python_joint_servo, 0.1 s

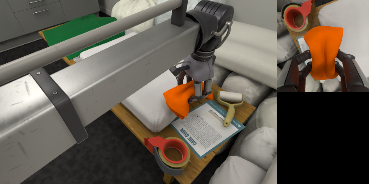R joints -48 230 235 0 -90 -71, 684 700 159, 0 0 -100, -48 88 0, 24, tips 18 -23 146, 18 17 147, -18 17 147, -18 -17 147. Torso joints 695. Camera 556 306 564, -8 69 -72, 100 8 -3
arm.servo_j([-0.835, 0.230, 0.235, 0.000, -1.572, -1.237])
arm.gripper.move(0.024)
arm.move_thumb(0.018, -0.023, 0.146)
arm.move_index(0.018, 0.017, 0.147)
arm.move_middle(-0.018, 0.017, 0.147)
arm.move_ring(-0.018, -0.017, 0.147)
torso.move(0.695)

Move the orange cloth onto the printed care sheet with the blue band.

arm.servo_j([-0.791, 0.237, 0.242, 0.000, -1.572, -1.316])
arm.gripper.move(0.023)
arm.move_thumb(0.018, -0.022, 0.146)
arm.move_index(0.018, 0.016, 0.147)
arm.move_middle(-0.018, 0.015, 0.146)
arm.move_ring(-0.018, -0.015, 0.146)
